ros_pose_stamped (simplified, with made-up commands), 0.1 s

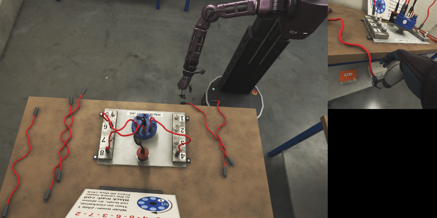R 331 -516 818, 27 30 -91, 78 -63 3, 46, tips 13 9 104, 20 68 105, 5 67 105, -8 33 56, -18 33 50. Base. Camera 1061 -721 2069, -44 5 -90, -5 100 8
pose: {position: {x: 0.3313, y: -0.5164, z: 0.8181}, orientation: {x: -0.881, y: -0.425, z: -0.192, w: 0.076}}
gripper: {position: 0.0462}
thumb: {thumb_x: 0.0130, thumb_y: 0.0088, thumb_z: 0.1043}
index: {index_x: 0.0202, index_y: 0.0682, index_z: 0.1054}
middle: {middle_x: 0.0048, middle_y: 0.0668, middle_z: 0.1054}
ring: {ring_x: -0.0083, ring_y: 0.0334, ring_z: 0.0558}
little: {little_x: -0.0182, little_y: 0.0325, little_z: 0.0501}
base: {forward: 0.0000, left: 0.0000, turn_left: 0.000}

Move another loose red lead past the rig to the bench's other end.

gripper: {position: 0.0495}
thumb: {thumb_x: 0.0130, thumb_y: 0.0081, thumb_z: 0.1043}
index: {index_x: 0.0205, index_y: 0.0709, index_z: 0.1051}
middle: {middle_x: 0.0049, middle_y: 0.0703, middle_z: 0.1054}
ring: {ring_x: -0.0084, ring_y: 0.0339, ring_z: 0.0555}
little: {little_x: -0.0180, little_y: 0.0325, little_z: 0.0502}
base: {forward: 0.0000, left: 0.0001, turn_left: 0.000}
